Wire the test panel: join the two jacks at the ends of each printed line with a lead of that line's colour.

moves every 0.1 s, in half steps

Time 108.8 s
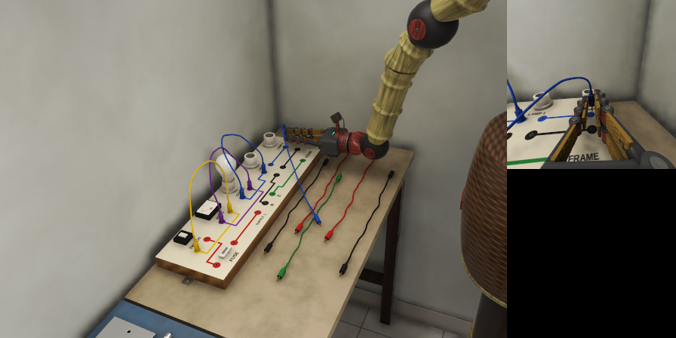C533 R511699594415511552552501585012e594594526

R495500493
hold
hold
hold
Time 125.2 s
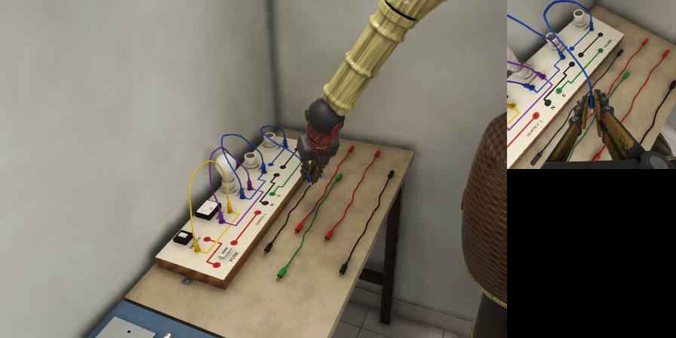C533 R521690529488585552597500524012e589547475

R495490536549488512500e480528483
R497496533548482514500e477536489
R498500531548476517500e473544496
R498506531549472519500e468556507
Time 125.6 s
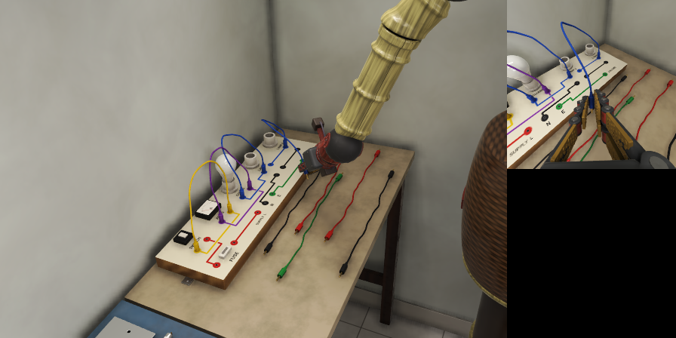C533 R520690536472562573593499536012e586552473

R493510535550468522500
R486512543549466524500e459588539
R476512553543468525500
R467514564539472525500
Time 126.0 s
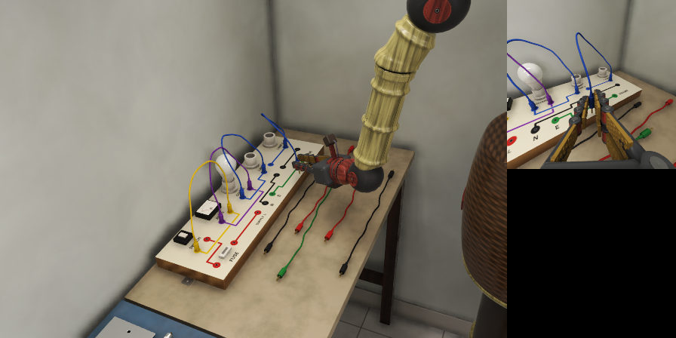C533 R515693545448532579583499556012e579567480

R453510577531478523500
R443508585522484518500
R438506586514490513500
R443510578509494508500
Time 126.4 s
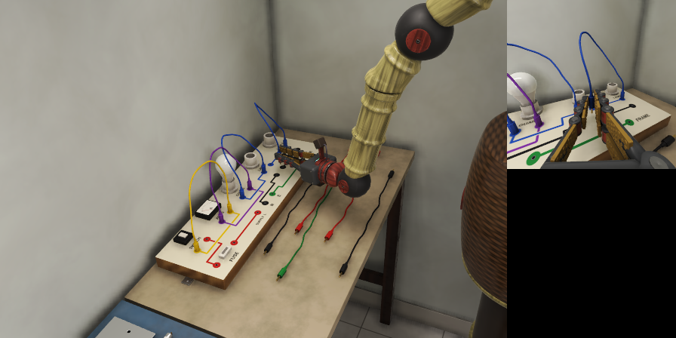C533 R503695561437514576577500563012e578585491

R459510559507496504500
R472510539e475532534
R488506521502498501500
R498502508
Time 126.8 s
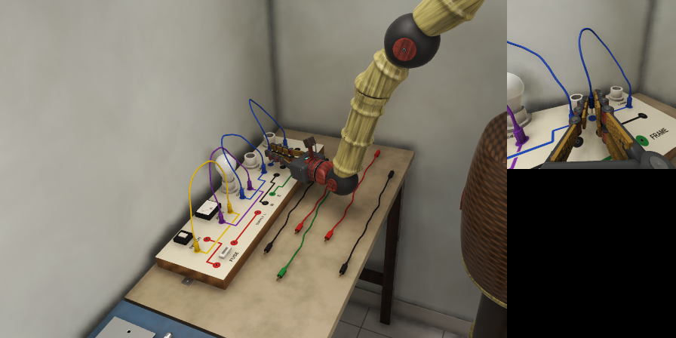C533 R497697568436511576576500565012e575591497

hold
hold
hold
hold
hold
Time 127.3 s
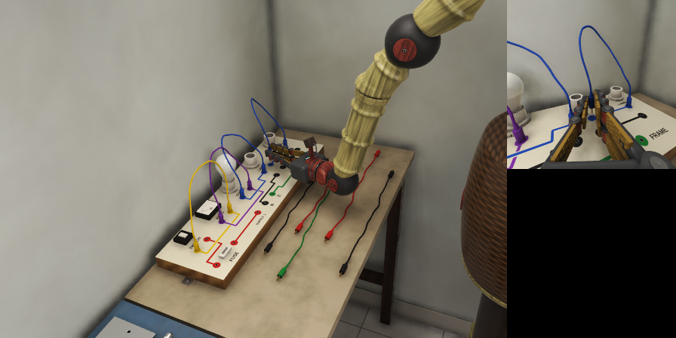C533 R497697568436511576576500565012e575592497

R503504499502500501500
R501512498503500502500
R501516498
R500510500
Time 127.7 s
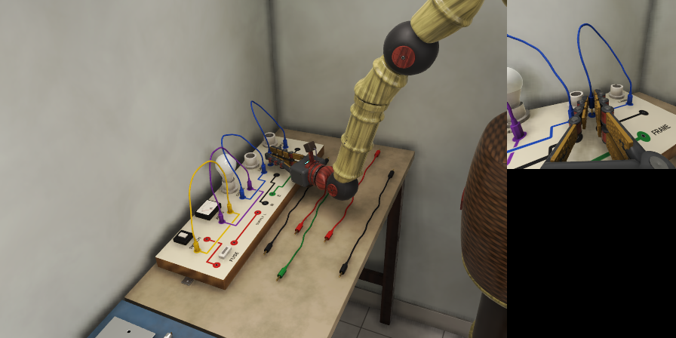C533 R497700568436509576576499565012e574595497

R503508499
R504506500
R502502501
hold
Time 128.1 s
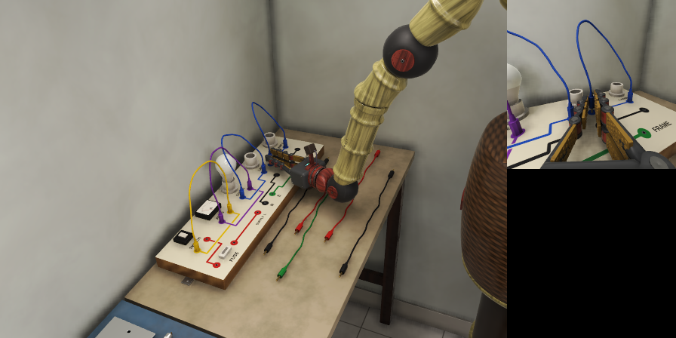C533 R497702568435509576576499565012e574597498

R503498499
R504498498
R504504498
R503510499
hold
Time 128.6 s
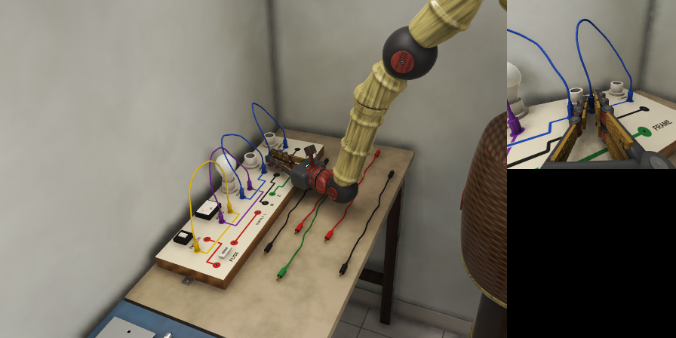C533 R497703568436509576576499565012e574598498

R503504499
hold
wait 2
R502498501500500500510
R502498501500500500507
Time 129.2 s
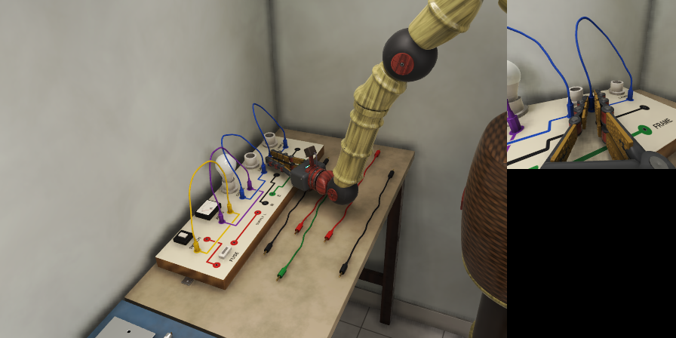C533 R497703568435509576576499565012e574599498

hold
hold
R502492501498500499500
R501484503493500496500
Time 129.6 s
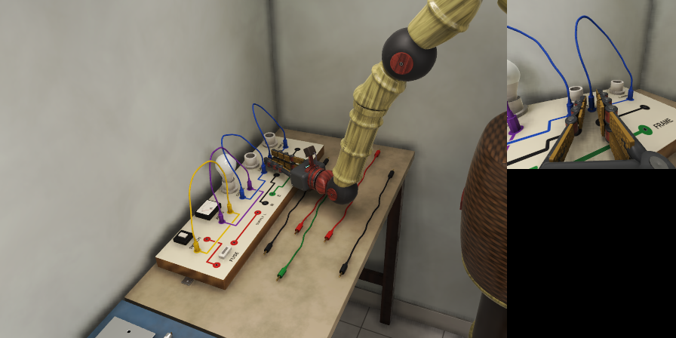C533 R497703568436510576576499565019e574599498

R499476506490500494500
R498472508487500490500
R499476506487500490500
R500480504492500493500
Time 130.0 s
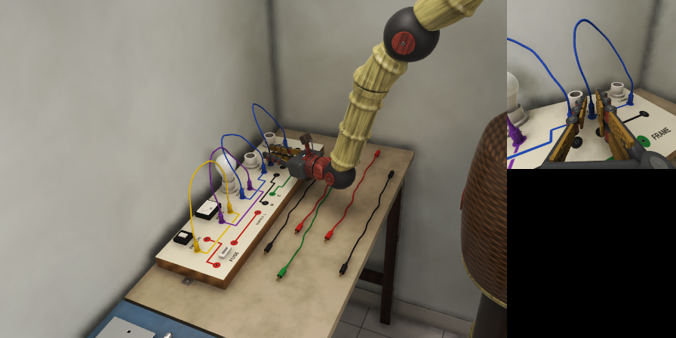C533 R496699570436520575576500565019e574588498

hold
hold
R500496500500500500488
R502496501
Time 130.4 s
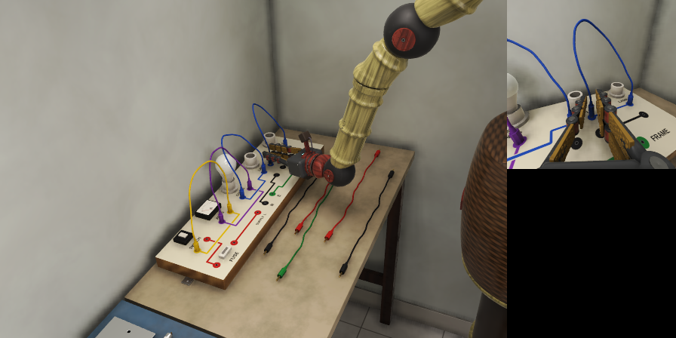C533 R496698570437521574576499565019e574587499

hold
hold
hold
hold
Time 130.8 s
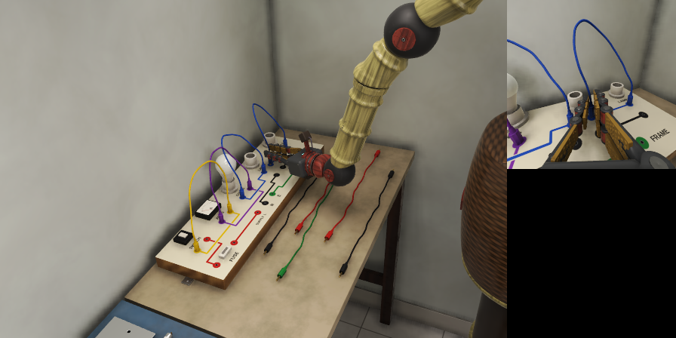C533 R496698570437521574576499565009e574587499

hold
hold
R501498498
R502506497
R505514496
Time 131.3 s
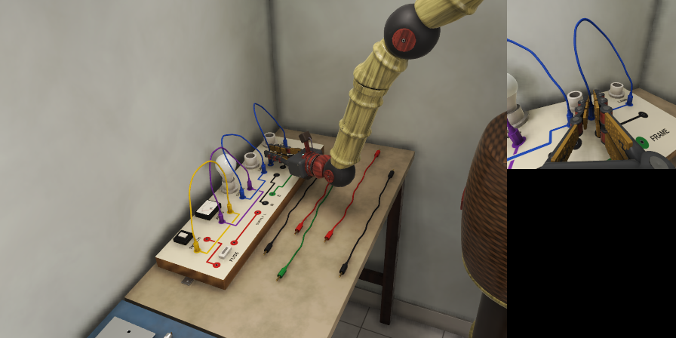C533 R496699570437520575576499565009e574587499

R505526496
R507534495
R508538493
R511540493
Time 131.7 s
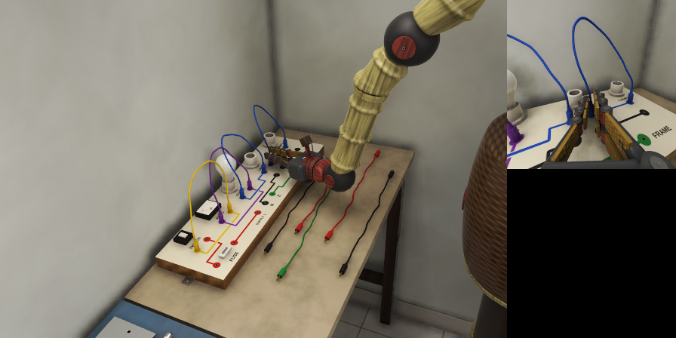C533 R496700570436517575576499565009e574591499

R511540493
R511540493
hold
hold
R506520497
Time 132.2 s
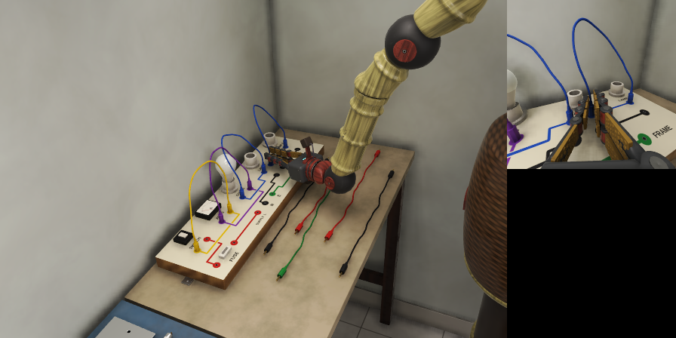C533 R496701570436516575576500565009e573593499

R503502499491500492511
R503498499
hold
hold
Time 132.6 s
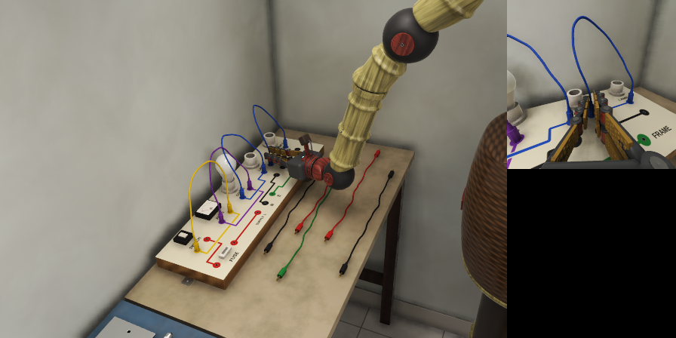C533 R496700570437520575576499565009e574589499

hold
hold
hold
hold
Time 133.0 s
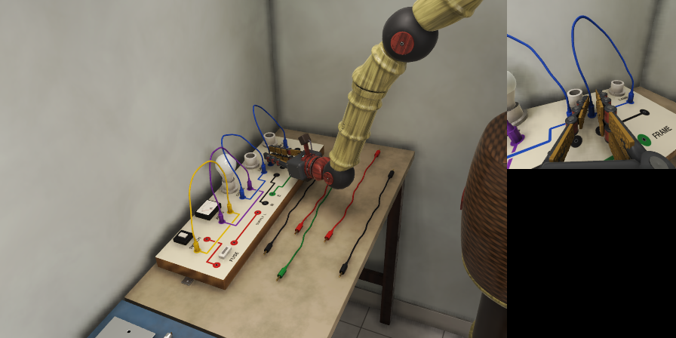C533 R496700570437521575576500565019e574589499

hold
hold
R517494482500500500505
R531490463497502498500
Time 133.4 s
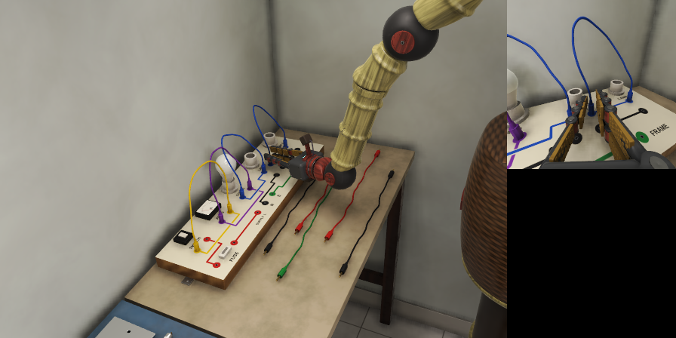C533 R498700568437521575576499565020e574588498

R550476439488512493500
R559460423479524485500
R563452416468532479500
R560452417460538477500
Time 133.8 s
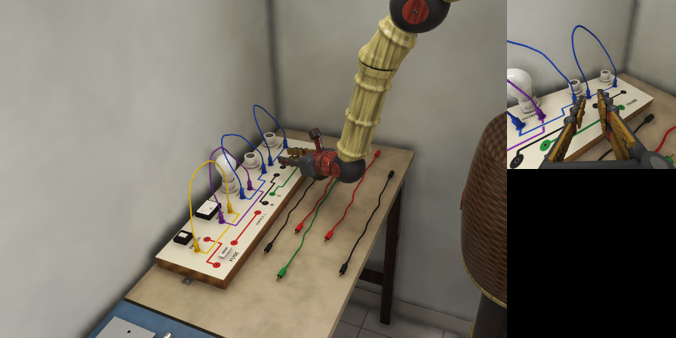C533 R509693553453540579586500551025e574570488

R553456422457540479500
R547460423456540481500
R546466418454540484500
R542472409451542488500
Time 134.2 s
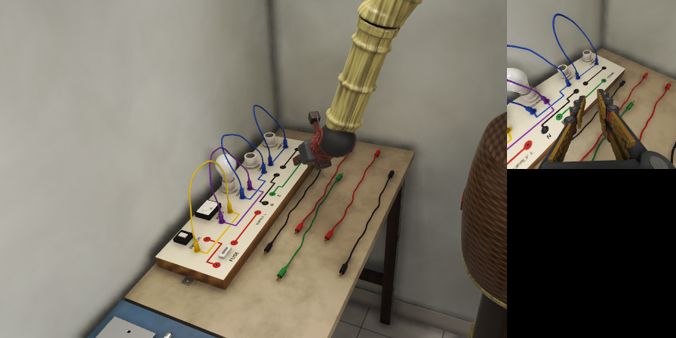C533 R519686537480567571597501526025e574545478

R538480399450540490500
R533484392451538492500
R528490389453536498500
R526494388454536499500
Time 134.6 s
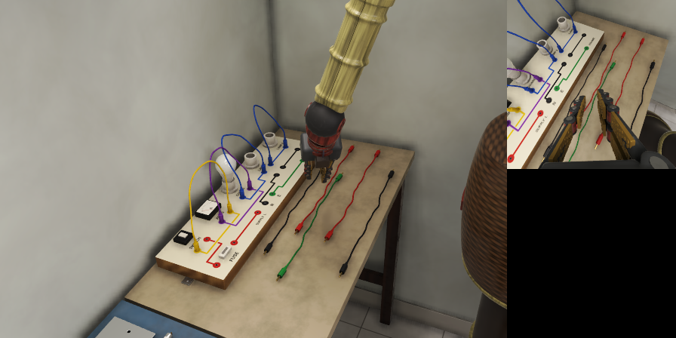C533 R526684515499587549600501500025e572530473

R523500389457534503500
R522504388459532504500
R522508388459532506500
R521512389460530509500
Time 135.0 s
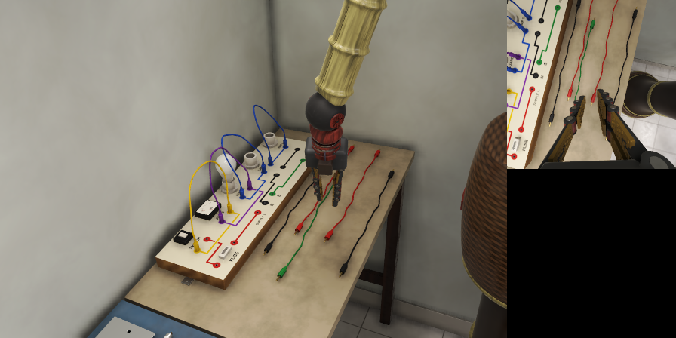C533 R530685493505597523597501477025e570522471

R521518392462528510500
R520522398464528509500
R516530412471524511500
R514536429475520511500
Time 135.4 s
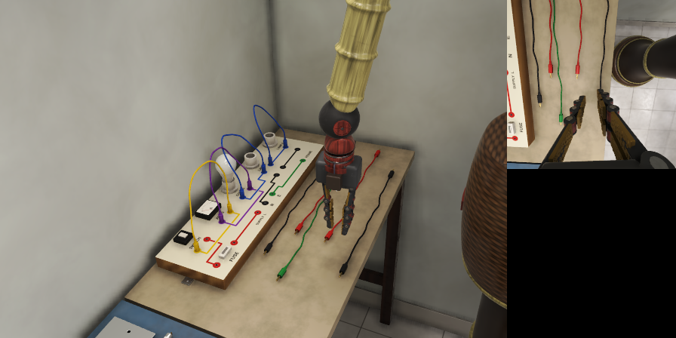C533 R534691473500600501592501460025e566521469

R514538441479516508500
R511550453483514509500
R507566465487510506500
R507566481
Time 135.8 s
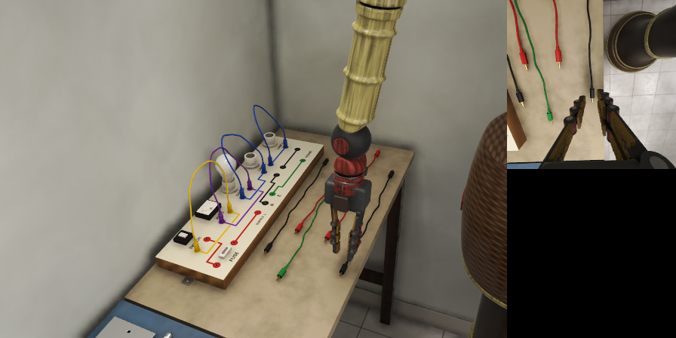C533 R536703464496600492588500452025e567531467

R501550494496502502500
R500528500
hold
hold
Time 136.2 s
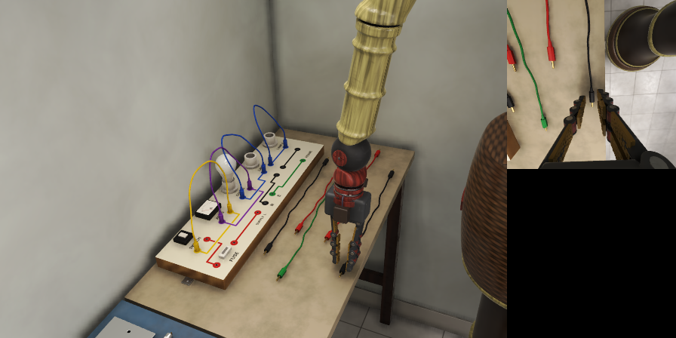C533 R536708464495599491588500452025e567538467

hold
hold
R502498501
R502504501
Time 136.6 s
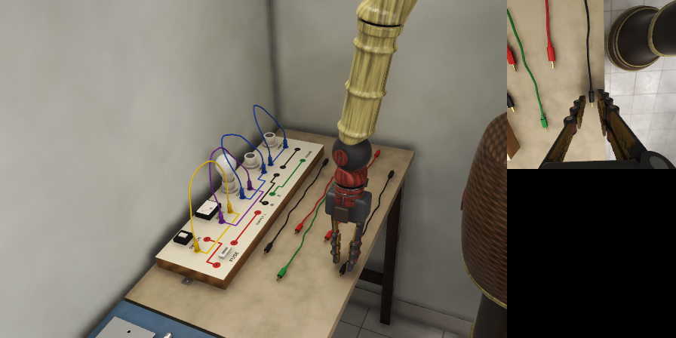C533 R536708464495599491588500452025e568538467

R503508499
R503510499500498500500
R502508501
R504508500
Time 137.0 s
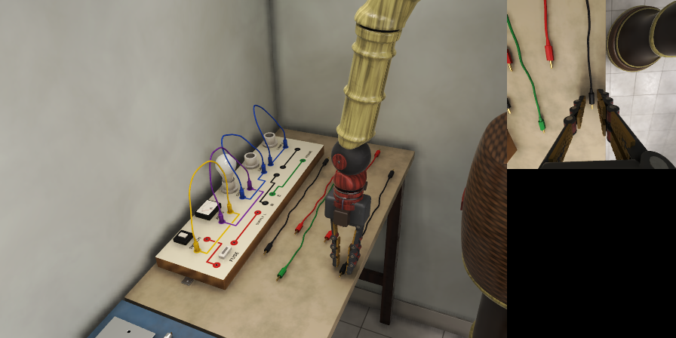C533 R536711464495599491588500453025e567540467

R504510500
R504510500
R503510502
R502508501
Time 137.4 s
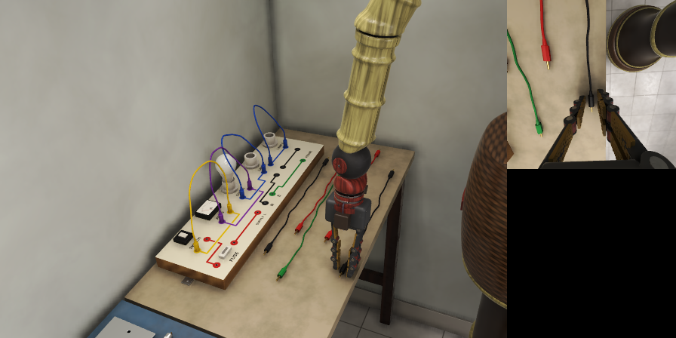C533 R536713464495599491588500453025e567543468

R502498501
hold
hold
hold
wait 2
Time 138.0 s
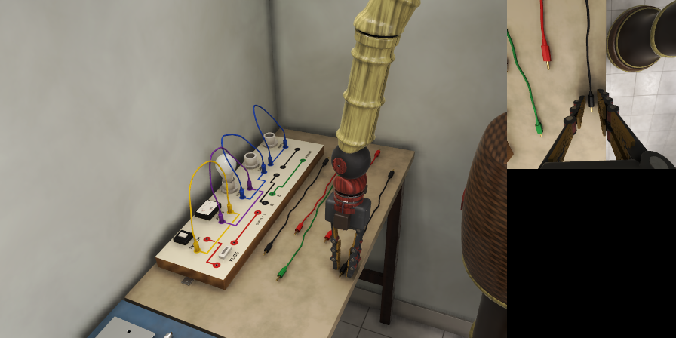C533 R536713464496599491588500453025e566543468

R502498501499500502475
hold
hold
hold
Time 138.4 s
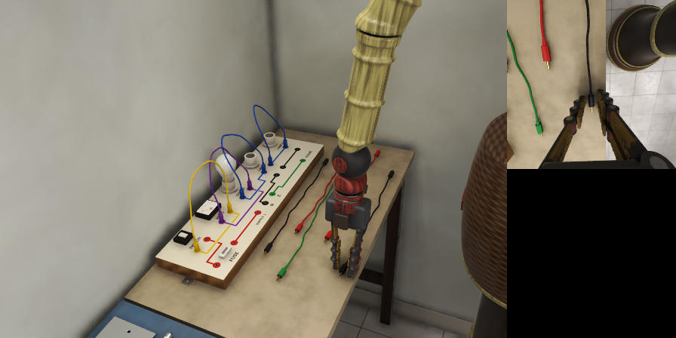C533 R536713464495599490588500453024e567543468

hold
hold
hold
hold
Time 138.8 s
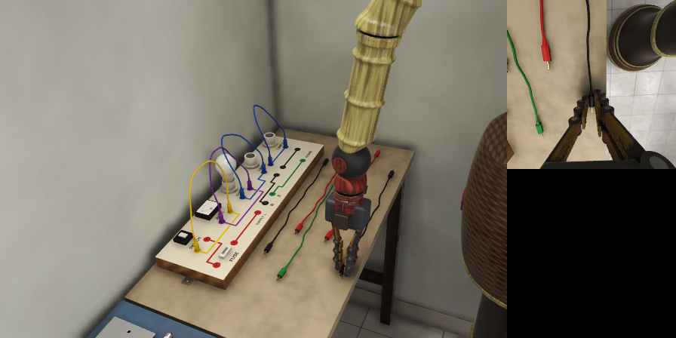C533 R536713464495599490588500453012e567543468

hold
hold
R503474502
R501452503503498499500
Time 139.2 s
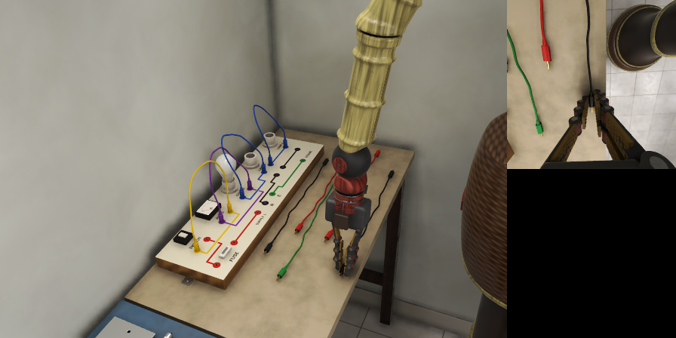C533 R536712464495599490588500453012e568542468

R493444512508490498500
R488456521513484494500
R480464526514480492500
R480466523514480492500
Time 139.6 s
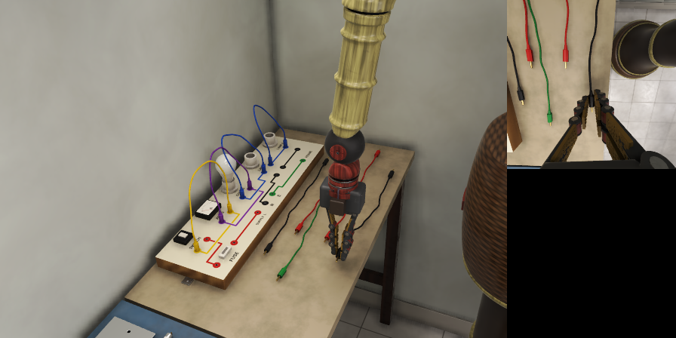C533 R533702467498600497592500461012e558531467

R481468528518476492500
R480470535522472494500
R476470541526470495500
R470470547531466495500
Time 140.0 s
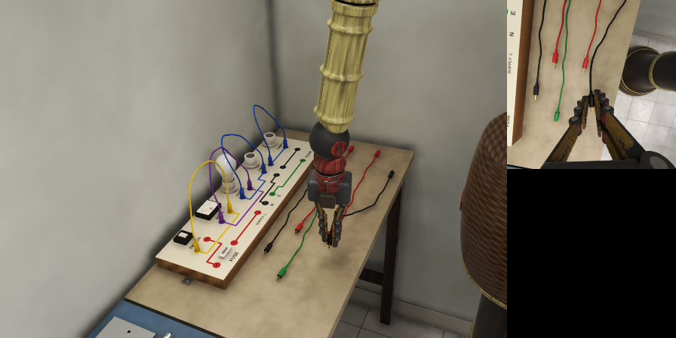C533 R528697474502599511598500479012e557527465

R461472556537460496500
R456474560540454498500
R458476561544452500500
R463478559545452506500
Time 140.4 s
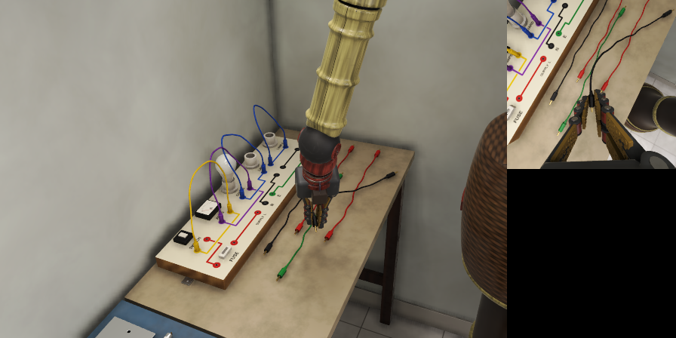C533 R519692485497593536600500509012e560529460

R466482559545454510500
R469486556546454513500
R471490553546456516500
R475496550546456520500
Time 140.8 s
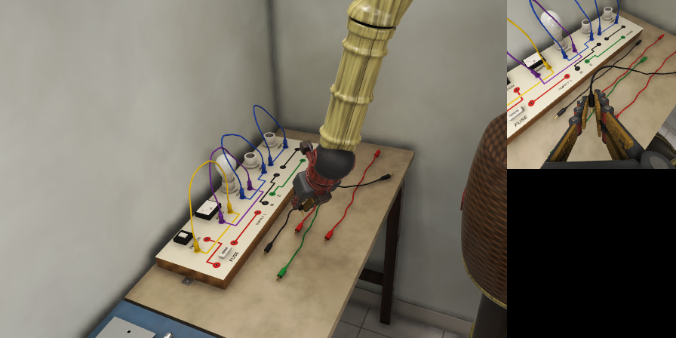C533 R512690497475577558592500540012e565537457

R476502549546458524500
R480508546544460528500
R480510546544460532500
R479512548542460536500
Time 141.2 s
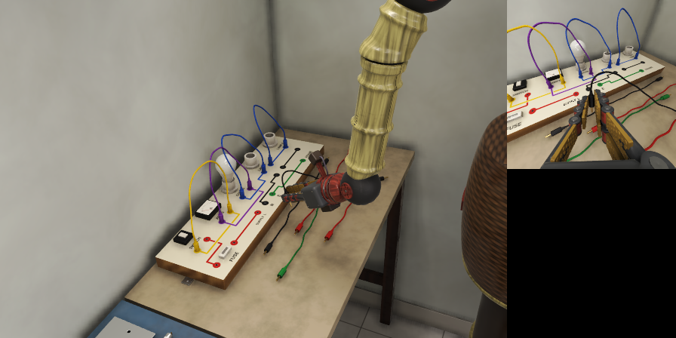C533 R506691506445551567577500564012e566554460

R475514550538462538500
R467516553534466536500
R454518554529474533500
R456518548520482525500
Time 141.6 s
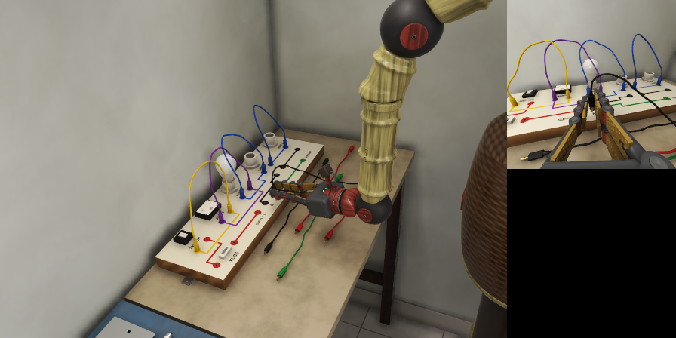C533 R498695516422519559560500580012e566578473

R465516535513490514500
R482510522
R495504509502500501500
Re517514494
